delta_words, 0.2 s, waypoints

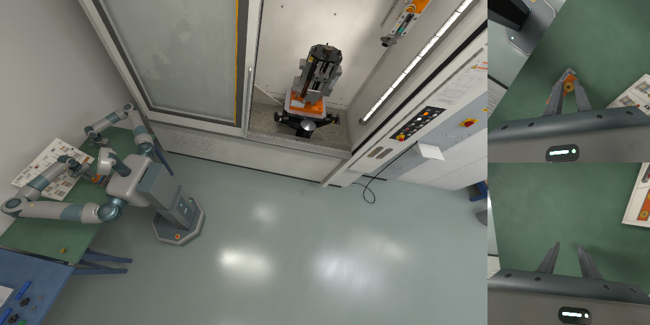R -1158 1382 942, 0 100 0, -98 0 20, 46. L -1137 1321 630, 0 100 0, -80 0 -60, 26. Base. Camera 1460, 5 85 52, 100 -5 0

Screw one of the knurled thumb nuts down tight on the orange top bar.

R right 0 L left 1 down 2 cw 20 close 12 B500500500
